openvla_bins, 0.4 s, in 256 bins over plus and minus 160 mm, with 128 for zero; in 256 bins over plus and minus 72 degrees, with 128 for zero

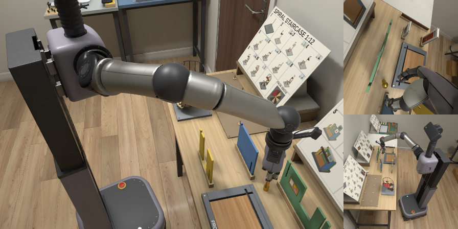R 306 148 841, 27 24 93, -31 94 -15, 52, tips 13 7 105, 20 72 106, 5 72 105, -9 33 56. Base. Camera 856, -5 -74 -67

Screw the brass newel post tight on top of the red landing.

132 145 147 128 128 128 141 128 130 128 128 121 128 128 121 128 128 128 128 128 128 128
